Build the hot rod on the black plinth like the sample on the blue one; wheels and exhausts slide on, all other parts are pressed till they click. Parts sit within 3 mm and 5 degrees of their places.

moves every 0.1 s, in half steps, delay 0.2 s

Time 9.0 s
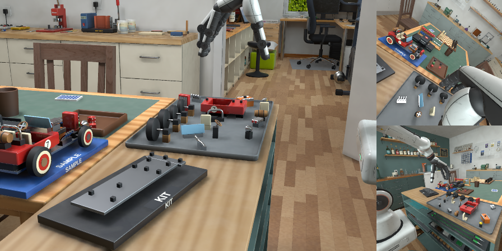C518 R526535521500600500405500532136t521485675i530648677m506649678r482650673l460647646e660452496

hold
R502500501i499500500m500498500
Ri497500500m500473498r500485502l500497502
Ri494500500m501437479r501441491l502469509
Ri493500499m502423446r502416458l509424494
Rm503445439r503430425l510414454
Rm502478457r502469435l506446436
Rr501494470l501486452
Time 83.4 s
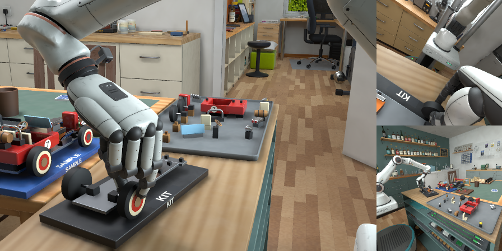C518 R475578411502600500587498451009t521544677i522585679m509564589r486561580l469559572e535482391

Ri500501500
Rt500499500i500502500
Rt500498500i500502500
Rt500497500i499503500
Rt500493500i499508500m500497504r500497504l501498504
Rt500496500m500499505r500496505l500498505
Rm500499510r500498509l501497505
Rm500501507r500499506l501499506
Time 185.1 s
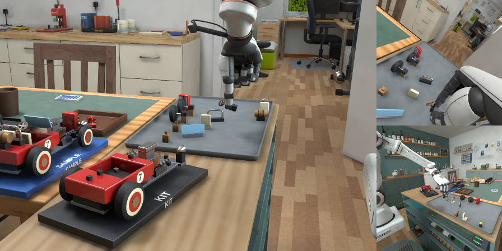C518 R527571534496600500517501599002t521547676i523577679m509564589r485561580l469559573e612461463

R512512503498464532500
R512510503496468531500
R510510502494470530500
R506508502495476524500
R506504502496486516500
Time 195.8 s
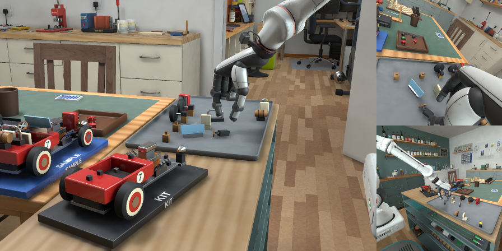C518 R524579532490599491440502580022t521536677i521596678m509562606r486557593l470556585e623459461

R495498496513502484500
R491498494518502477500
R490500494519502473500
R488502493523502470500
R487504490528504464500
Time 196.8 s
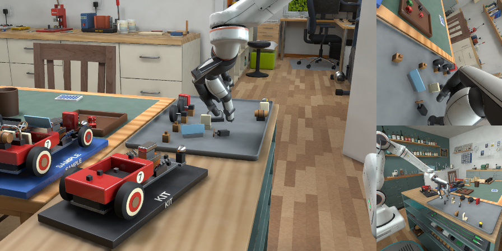C518 R521579530539589525446500584022t521536677i521596678m509562606r486557593l470556585e603463464

R497506497508502486500
R501504498503500493500
hold
hold
R504500501500500500500
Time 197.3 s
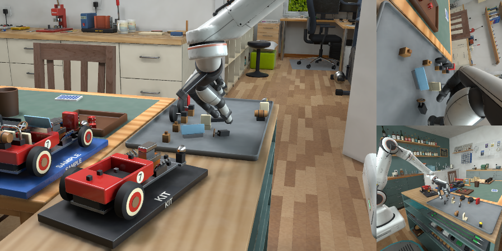C518 R520581529552579532447501585022t521536677i521596678m509562606r486557593l470556585e591468464

hold
R502508501501498498500
R501518503503496499500
R501530503
R502536501
R502530501
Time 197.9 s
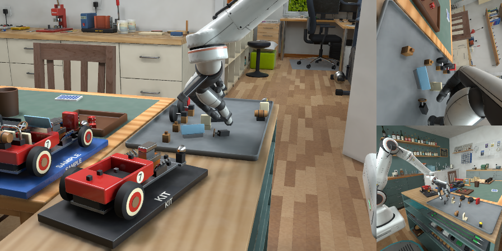C518 R520584530553578534446500584022t521536677i521596678m509562606r486557593l470556585e589469464

R502522501
R502516501
R503510499
hold
hold
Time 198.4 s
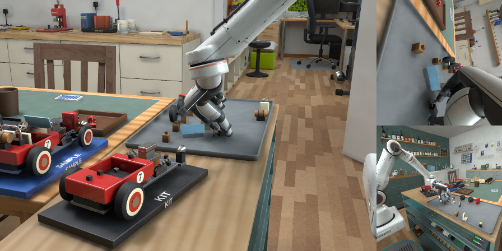C518 R520591530553578534446500584022t521536677i521596678m509562606r486557593l470556585e586471465

Rt500502500i500499500
Rt500506500i500495500
hold
Rt500505500i500495500
Rt500504500i500495500
Rt499504500i500495500
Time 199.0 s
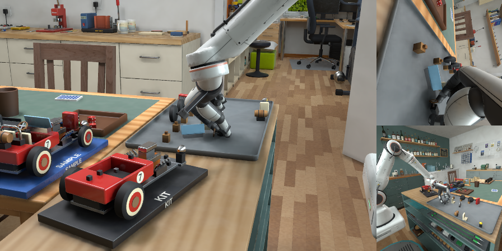C518 R520591530552578534446500584014t522541677i522592678m509562606r486557593l470556585e586471465

Rt500504500i501495500
Rt500505500i501495500
Rt500505500i500495500
Rt500505500i500495500
Rt500505500i500495500
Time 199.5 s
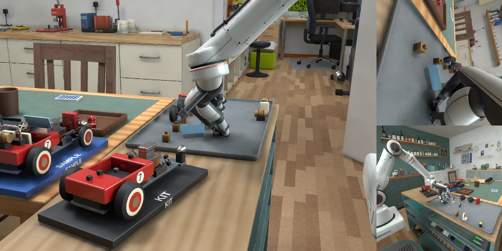C518 R520591530552578534446500584003t521549677i523584678m509562606r486557593l470556585e586471465

Rt500503499i500496499l500500499
Rt501508497i502491497m500500496r500500497l500500497
Rt501513495i502487495m500499495r500500496l501500496
Rt501514495r500500496l501501496
R502496501t501515496i502487496m500500495r500500496l501501496
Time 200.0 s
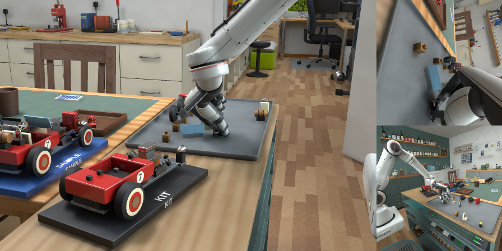C518 R520591530552578534446500584000t522550677i523581678m509562602r486557591l470556582e586471465

R502490501m500500495r500501496l501501496
R500482500r500501496
R500476500m500500496r500501496l500501497
R502472501m500500496r500501496l500501497
R502468501
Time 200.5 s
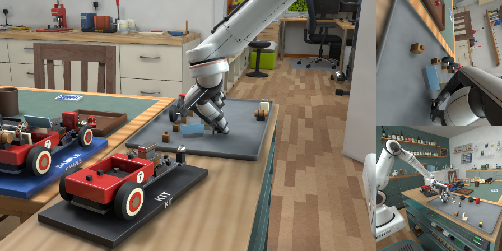C518 R520589530552578534446500584000t521551677i523582678m509562597r486558585l470557577e587470465

R503476499m500500496r500501497l500501497
hold
Rm500501497r499502498l500501498
hold
Rm500502498r499502499
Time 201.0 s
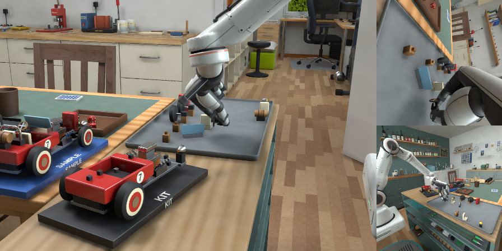C518 R520584530552578534446500584000t521551677i523582678m509562591r486559580l469559573e590469464

hold
hold
R503498503
hold
R502498501
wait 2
